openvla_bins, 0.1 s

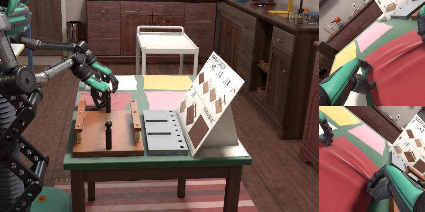R -251 -5 1828, -5 92 38, 100 3 6, 0, tips 14 37 124, 21 47 122, 4 53 122, -10 38 59, -21 37 55. L -260 -75 2018, -2 95 31, -100 0 -6, 39, tips 12 -38 124, 21 -91 126, 4 -93 125, -10 -38 58, -21 -37 55. Base. Camera 1406, 3 -94 -34

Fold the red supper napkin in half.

128 128 128 128 128 128 1 128 128 128 128 128 128 128 128 128 128 128 128 128 128 128 128 128 128 128 128 128 105 128 128 128 128 136 128 128 122 126 128 128 128 128 128 128 128 128 128
